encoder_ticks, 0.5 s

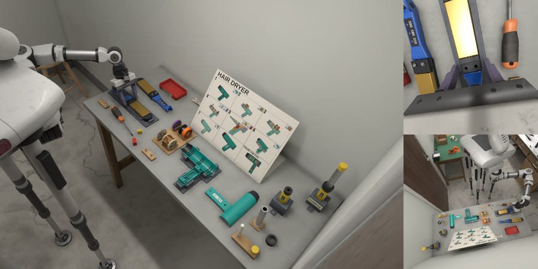R joints -63 101 91 114 63 74 60, 663 -28 37, -10 -32 -94, -95 30 0, 58. Torso joints 508. Base. Camera -140 -793 1021, 60 27 -75, 48 -87 7
1330,3196,3083,3350,2770,2890,2730,58,508,0,0,2048

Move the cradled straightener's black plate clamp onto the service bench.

1330,3197,3082,3350,2769,2891,2729,39,508,0,0,2048
